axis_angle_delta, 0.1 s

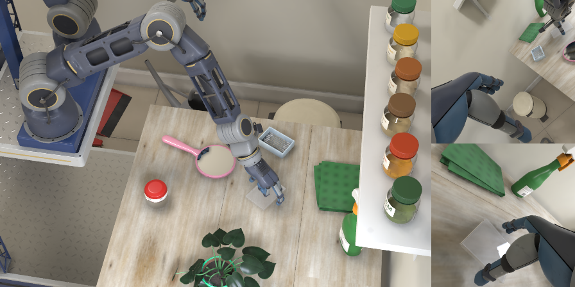R 800 -195 22, 0 0 -100, 84 -54 0, 81, tips 13 -10 103, 20 89 104, 5 89 105, -9 34 55. L 515 152 304, 0 0 -100, -100 0 0, 81, tips 13 10 103, 18 -89 104, 3 -89 105, -11 -90 102. Camera 864 -1285 1654, -11 60 -80, 99 17 -1

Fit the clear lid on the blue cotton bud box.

right position: 0.0 0.0 -1.0; rotation: -0.02 -0.95 -0.32 0.1; thumb: 0.0 0.0 0.0; index: 0.1 0.0 0.0; middle: 0.0 0.0 0.0; ring: 0.0 0.0 0.0
left position: 0.0 0.0 0.0
